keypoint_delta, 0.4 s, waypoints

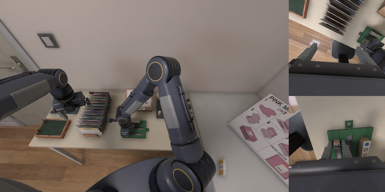R -105 740 320, 0 100 0, 3 0 100, 25. L -314 500 312, 0 100 0, 94 0 34, 110. Base. Camera 775, 0 76 65, 100 0 0

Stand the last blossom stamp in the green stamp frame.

R504472502500499501500499501 L500500500500500500500500500 B500500500
